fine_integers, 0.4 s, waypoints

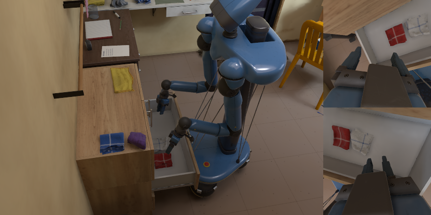R 370 -208 522, 23 22 -95, 39 -91 -12, 30. L 372 200 612, 34 1 -94, -54 -82 -20, 90. Base. Camera 643 1333 2124, -13 -70 -71, -98 17 1
37002,-20761,52192,-28804,-5581,-4101,2990,37244,19974,61193,-28519,8985,-4992,8960,0,0,0

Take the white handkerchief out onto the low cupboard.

37450,-19360,48936,-25662,-10791,-5855,2990,37229,19976,61197,-28519,8985,-4993,8960,12,-6,0
